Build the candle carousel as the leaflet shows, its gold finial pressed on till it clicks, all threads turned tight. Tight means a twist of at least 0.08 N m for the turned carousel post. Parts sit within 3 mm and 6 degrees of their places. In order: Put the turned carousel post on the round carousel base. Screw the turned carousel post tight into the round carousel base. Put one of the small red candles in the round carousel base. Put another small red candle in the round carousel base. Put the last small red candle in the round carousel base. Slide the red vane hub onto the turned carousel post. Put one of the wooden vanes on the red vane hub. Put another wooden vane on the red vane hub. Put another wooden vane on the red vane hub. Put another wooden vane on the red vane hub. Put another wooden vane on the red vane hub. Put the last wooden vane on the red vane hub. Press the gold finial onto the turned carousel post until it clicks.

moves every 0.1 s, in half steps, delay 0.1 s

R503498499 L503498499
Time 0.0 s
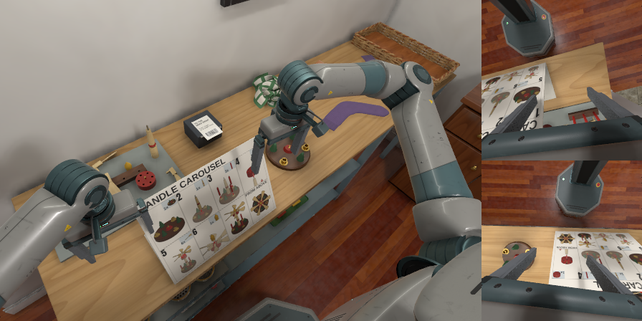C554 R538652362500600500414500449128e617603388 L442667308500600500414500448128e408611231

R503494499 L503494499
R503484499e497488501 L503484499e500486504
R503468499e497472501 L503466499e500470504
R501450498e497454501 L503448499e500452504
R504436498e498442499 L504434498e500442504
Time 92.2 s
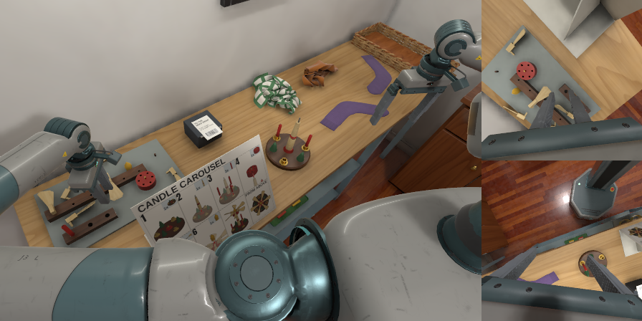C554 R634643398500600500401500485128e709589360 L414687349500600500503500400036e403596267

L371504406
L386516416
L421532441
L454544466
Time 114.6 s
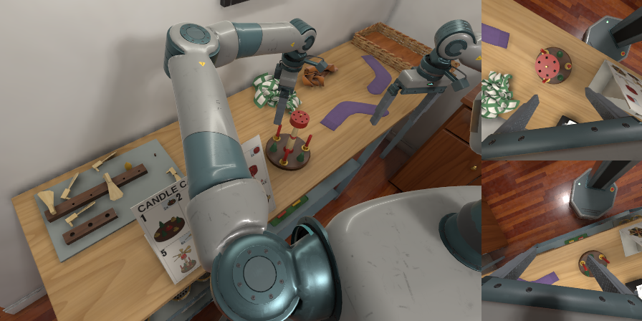C554 R634643398500600500401500485128e709589360 L547661423501600499476499403118e480580372

L335522464494458499500e376506443
L339534454494458499500
L344550443494458499500
L351564434494458499500
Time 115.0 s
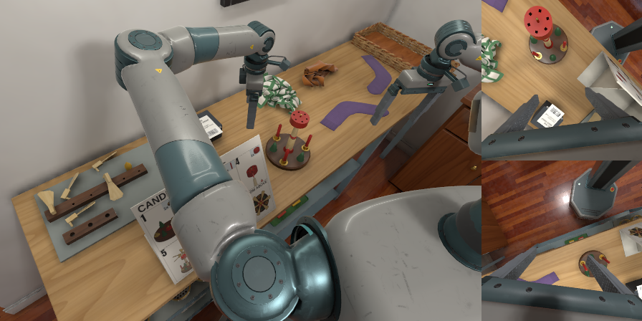C554 R634643398500600500401500485128e709589360 L521664419503600496499496400118e459581363

L358572429494458501500
L363576423494460501500
L365576424494460501500e410532419
L365578422494460501500
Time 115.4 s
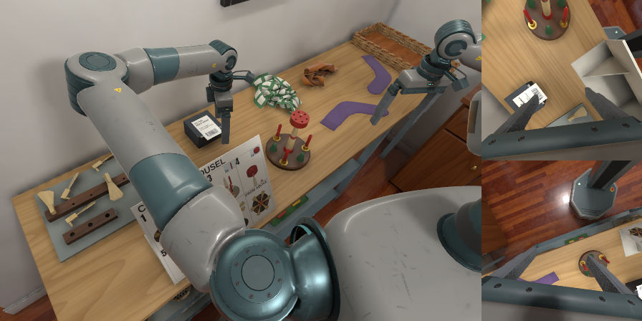C554 R634643398500600500401500485128e709589360 L498675409504600494522493403118e440586351

L365578424494460501500
L367578422494460499500
L375580427496462499500
L388584433496466499500
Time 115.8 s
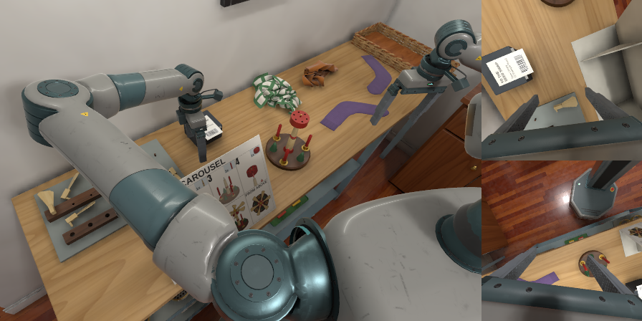C554 R634643398500600500401500485128e709590360 L477688397505600492543490410118e427592337

L416586449496474501500
L448584465498484502500e490536483
L476566483
L493540491
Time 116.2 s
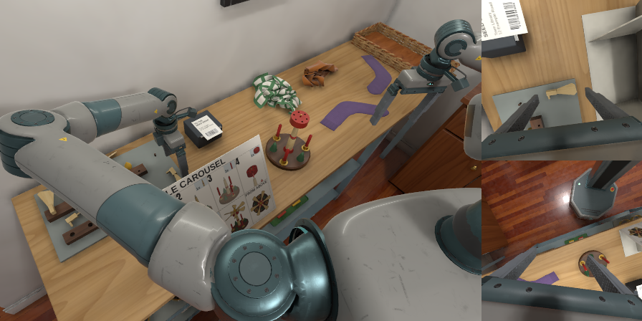C554 R634643398500600500401500485128e709590360 L461701388507599491556488418118e420599327

hold
hold
hold
hold
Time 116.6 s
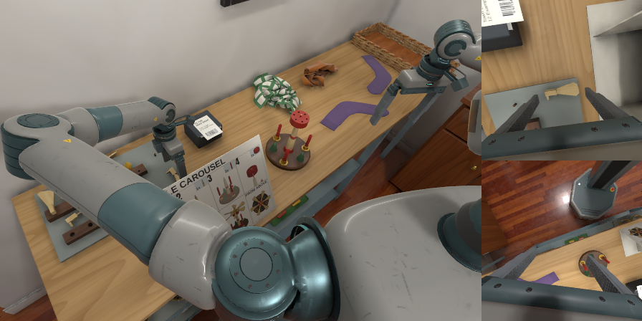C554 R634643398500600500401500485128e709589360 L460707388507599491557489419118e420600327

L500512498
L502528498
L504538497
L505540495
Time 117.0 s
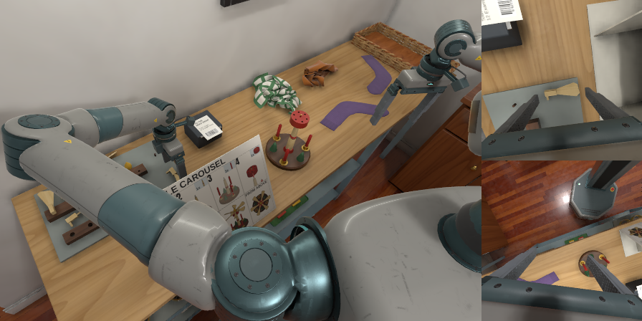C554 R634643398500600500401500485128e709589360 L460708388507599491557489419118e420601327

L505538495
L503534494
L501524494
L500512498
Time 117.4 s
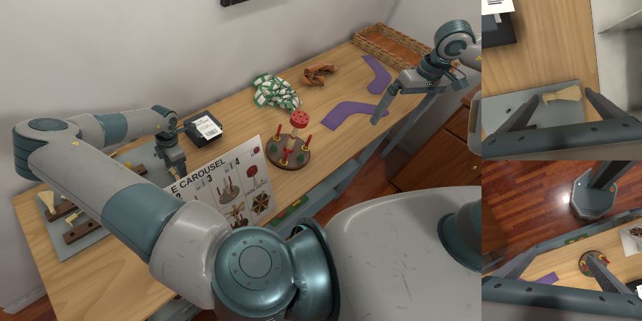C554 R634643398500600500401500485128e709589360 L461715387507599491557488419118e421605328

L500504498
L500500498500500500477
hold
hold
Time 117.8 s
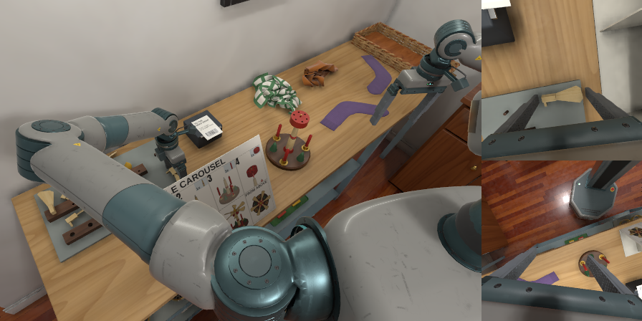C554 R634643398500600500401500485128e709589360 L461717387507599491557489419110e421606329

hold
hold
L500498498500500500496
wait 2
R479498505500516500460 L500478500
R454496514500534500460 L498452502
R416496525500560500460 L497416504
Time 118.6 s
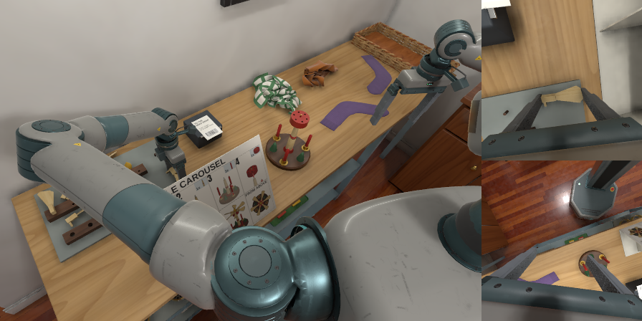C554 R634643398500600500401500486113e708589360 L461716387507599490557488419099e421605329

R388494536500578500460e404484584 L499390506500500498500
R367494541500592500461e389482590 L520370519506502487500
R359492546502600500500e375480590 L544362536514504472500e481452473
R357492546502602500500e370484584 L575370558525508451500e484474472
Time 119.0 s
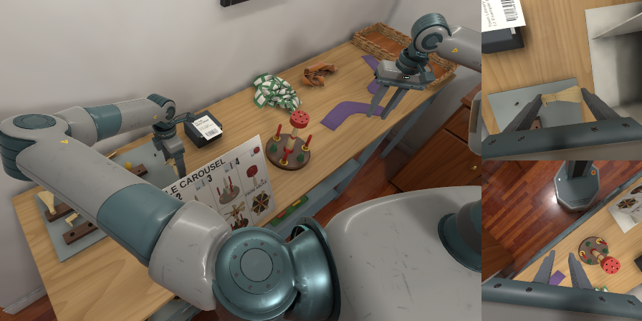C554 R621642403500600499401500517035e696587372 L461704388507599491557489419099e419599326

R355492545502604500500e365486577 L602380580533512434500
R357492546502604500500e362486568 L619390594539512422500
R357494548502604500500e359486560 L626390601545512417500
R357494548502604500500e360486550 L625390605547510417500
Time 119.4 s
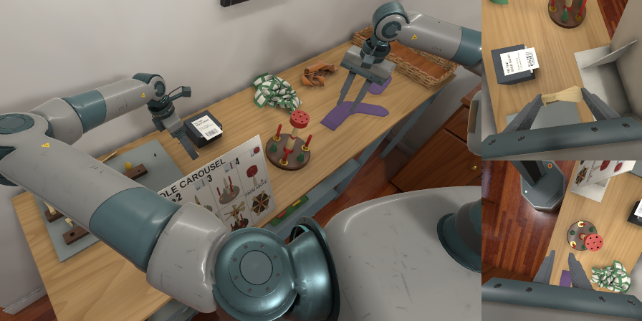C554 R596641411501600499430501572034e675584385 L475682399537593504548484414099e416596321

R357494548502604502500e357484542 L625388605551508418500
R357492546502602502500e356486533 L623386605553506418500
R359492548504602501500 L620386601555504421500
R359494548504602501500 L613398594550502428500
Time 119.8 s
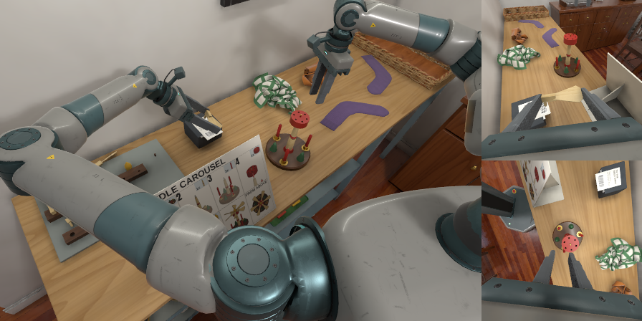C554 R573641419501600499480501598034e653581392 L495665416574564521536488408099e417606322

R359494548504604501500 L604416582542500439500
R359494548502604502500 L591450562528500457500
R359492546502604502500 L577478542518498474500
R359492546502604500500 L553494523508498489500
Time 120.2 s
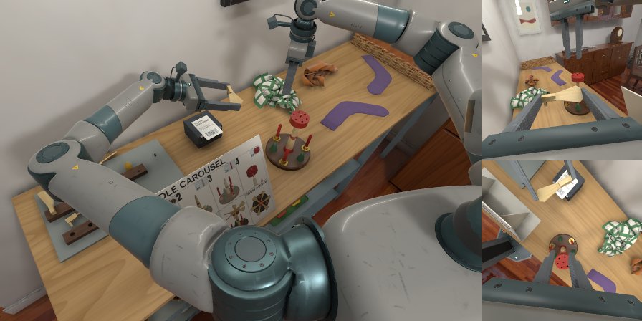C554 R550640428501600499536501593034e628579395 L512651429591529530532498405099e424621328

R363492544504602501500
R380494539504590501500
R399496533504576501500
R417500529504562501500
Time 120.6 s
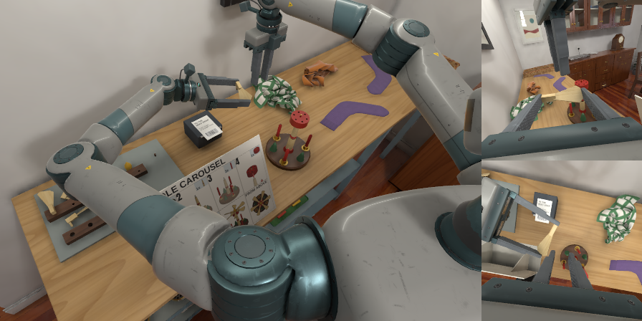C554 R527639435500600499580501561034e600579390 L518650432592524532533500406099e428625331

R443514523504546501500
R464530513504530501500
R485530506
hold
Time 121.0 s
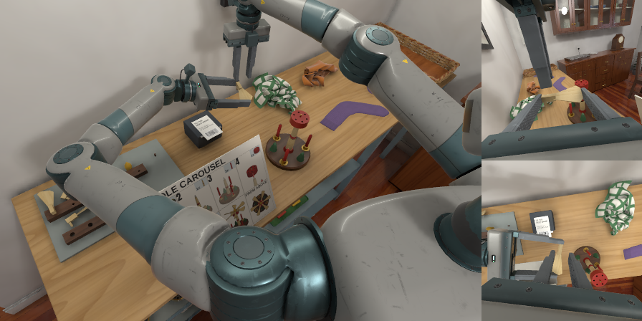C554 R515641439500600499594500535034e579580383 L518650432592524532533500406099e428625331

hold
hold
L503498496
hold
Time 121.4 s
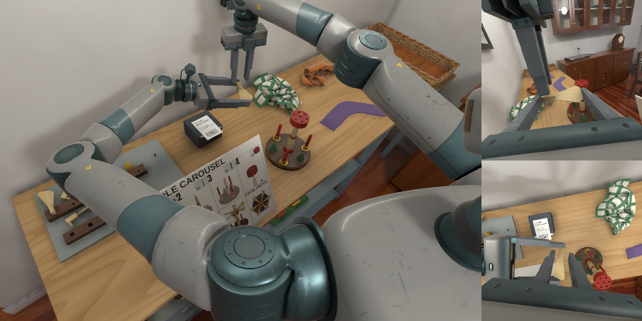C554 R514644440500600500595500533034e578582382 L518650432592524532533500406099e428625331

hold
R507500495
R509498493 L504498499
R511498491
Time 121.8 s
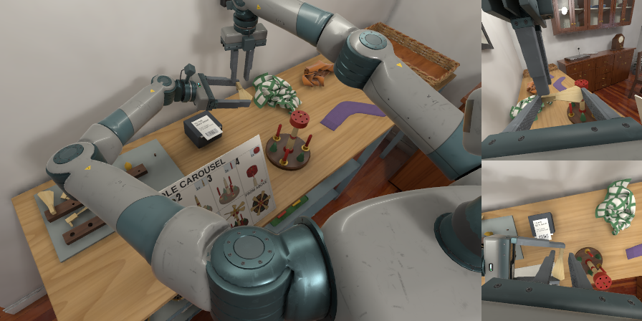C554 R514644440500600500594500533034e578582382 L518651432592524532533500406099e428625331

hold
hold
hold
hold
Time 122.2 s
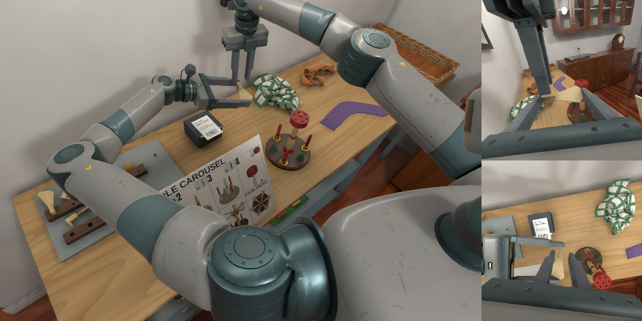C554 R515644440500600500594500533034e580582383 L518651432592524532533500406099e428625331

R503514496
R502530498
R502542498 L504498497
R504542499
R504530497
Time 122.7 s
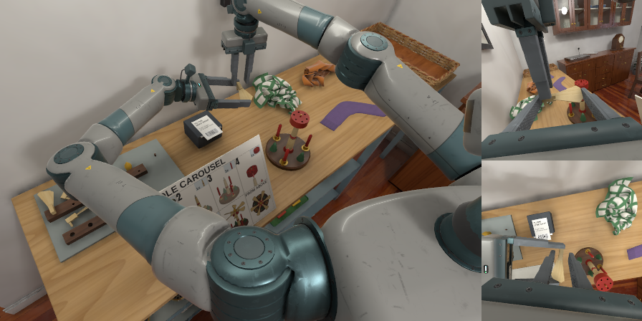C554 R515647440500600500594500533034e579584383 L518651432592524532533500406099e428625331

R505516495
R505504495
R505500495500500500466
hold
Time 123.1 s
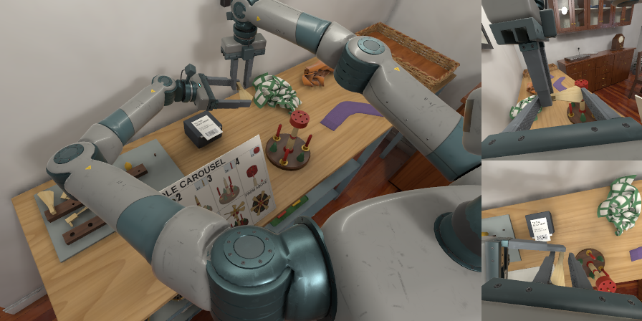C554 R515651440500600500594500533034e580586383 L519651432592524532533500406099e428625331

hold
hold
hold
L502496498
hold
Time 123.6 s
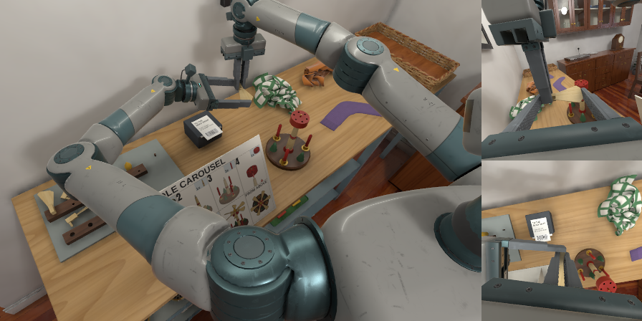C554 R515651440500600500594500533011e579586383 L519651432592524532533500405099e428625331

hold
L500498498500500500521
hold
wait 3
L502496498
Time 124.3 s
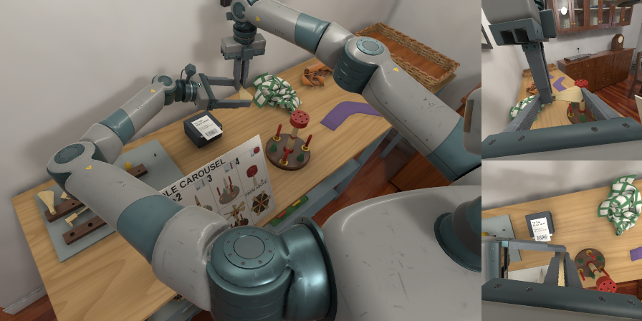C554 R515651440500600500595500533011e579586383 L519651432592524531532500405102e428625331

hold
hold
L491494493
L470490486
L435488473496496503460
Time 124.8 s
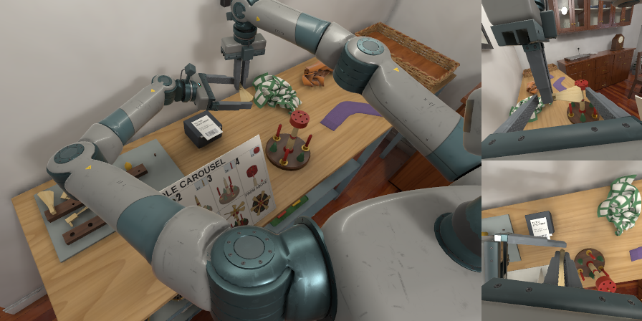C554 R515651440500600500594500533011e579586383 L518650432592524532533500405120e428625331

L399492456487490508460
R515498490500502500500 L372510443469478518460e432430418
R535498482500504500500 L362536433450464530460
R562498474500506500500 L366554432439452536460
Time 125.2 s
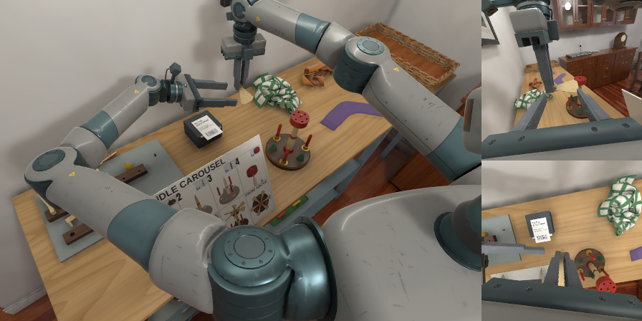C554 R515651440500600500594500533011e580586383 L505650427589529534537495407078e420620322

R589498465500508502500 L375564435436448540482
R608500458498510502500 L381564436438446538500
R624500450498512502500 L375566435440442539500
R633500443498514500500 L368568430442434541500
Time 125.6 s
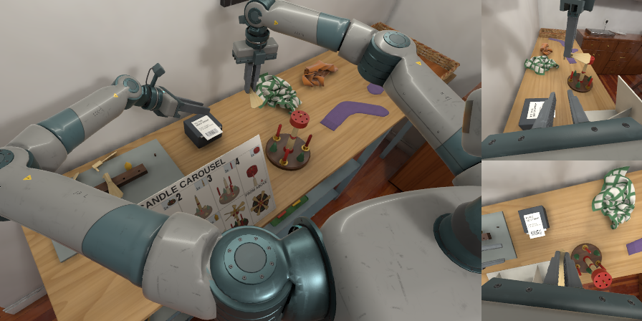C554 R526652436500600501596499529011e600585391 L484659417570558541562477425030e411603310

R639500440498516500500 L360568427446428543500
R643500438498516500500 L359566425450422544500e492446473
R647500439496516499500 L357564425456418547500
R649502439496516499500 L353564422461412547500
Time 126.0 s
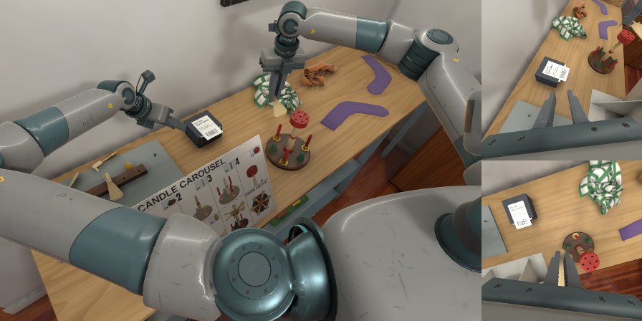C554 R546652427500600501598500521011e627584395 L462671406539583540589476461030e408593301

R634514445496514499500 L351564420469410550500
R609528454498512500500 L347562419477408553500
R573542469 L347558419484408556500e506506519
R541552483 L350556418490408557500e508514531
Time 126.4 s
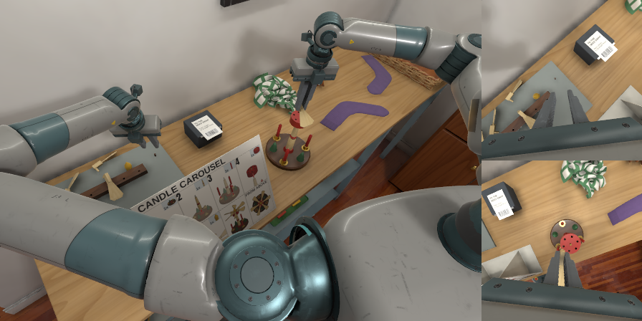C554 R568654418499600501599500514011e650585393 L439681394498595532599498510030e407590298

R519542492 L361558425495416554500e513520542
R508526497 L378564433498426548500e515528552
L410570452499448536500
L439568472499468522500
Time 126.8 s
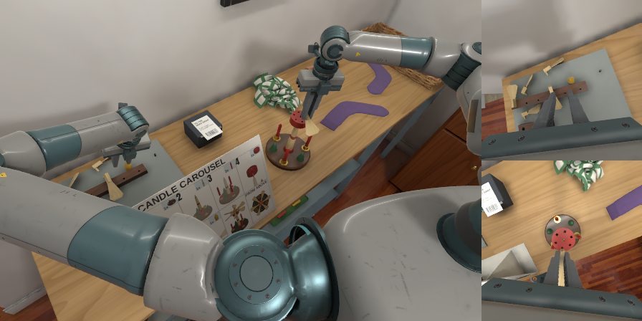C554 R572661416500600500599500512011e654589392 L416691382460590518581526553030e408593302

L470552486
R503498496
hold
hold
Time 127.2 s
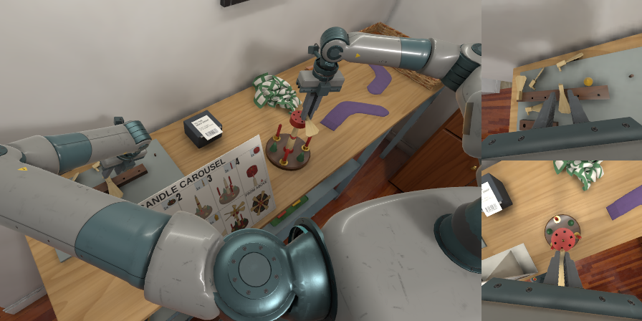C554 R572661416500600500599500512011e655590392 L408700379450586511570533564030e410597307

hold
R502498498
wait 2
R500498500
R498498502
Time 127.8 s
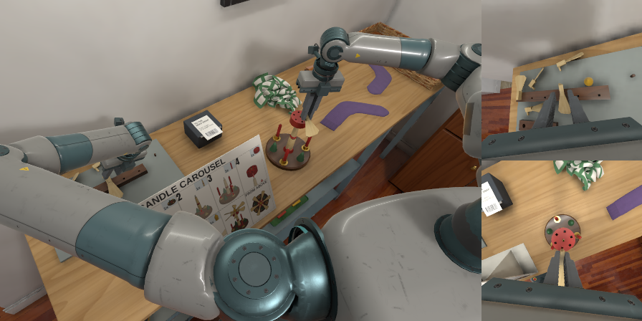C554 R572661416500600500599500512011e655590392 L408701379449586511570533564030e410597307

hold
hold
R502498498
hold
hold
